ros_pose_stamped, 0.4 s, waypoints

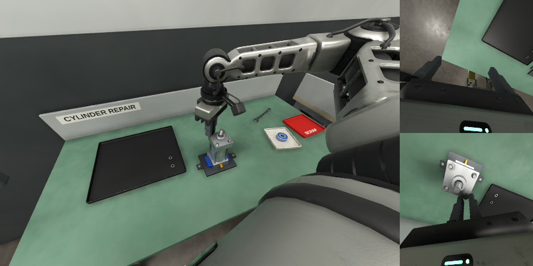R 363 -252 161, 0 0 -100, -37 93 0, 14. L 395 257 252, 0 0 -100, 0 -100 0, 110. Base. Head -33 45. Camera 108 -44 477, 59 -39 -71, -54 -84 0
right_pose: {position: {x: 0.3629, y: -0.2523, z: 0.1611}, orientation: {x: -0.189, y: 0.982, z: 0.001, w: 0.002}}
right_gripper: {position: 0.0135}
left_pose: {position: {x: 0.3947, y: 0.2568, z: 0.2524}, orientation: {x: 1.000, y: 0.000, z: 0.000, w: 0.000}}
left_gripper: {position: 0.1100}
base: {forward: 0.0000, left: 0.0000, turn_left: 0.000}
head: {pan: -0.575, tilt: 0.784}

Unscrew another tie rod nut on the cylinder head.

right_pose: {position: {x: 0.3597, y: -0.2499, z: 0.1612}, orientation: {x: -0.602, y: 0.798, z: 0.002, w: 0.001}}
right_gripper: {position: 0.0000}
left_pose: {position: {x: 0.3949, y: 0.2568, z: 0.2528}, orientation: {x: 1.000, y: 0.000, z: 0.000, w: 0.000}}
head: {pan: -0.573, tilt: 0.784}
